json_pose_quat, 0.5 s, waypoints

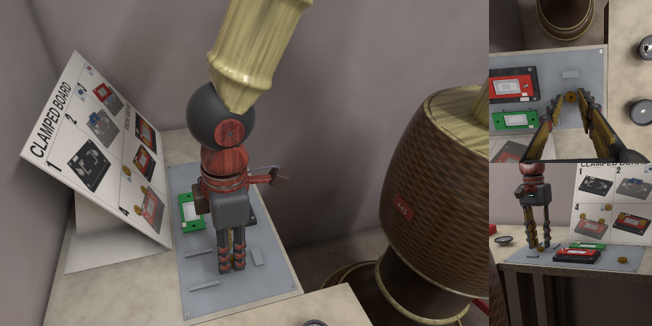R 588 42 37, 0 -1 -100, -3 100 -1, 35. Camera 627 354 492, -16 -76 -63, -98 21 0
{"arm": {"position": [0.588, 0.042, 0.037], "rotation": [0.002, 0.013, -1.000, 0.003], "gripper": 0.035}}

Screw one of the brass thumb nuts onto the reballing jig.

{"arm": {"position": [0.589, 0.042, 0.029], "gripper": 0.021}}
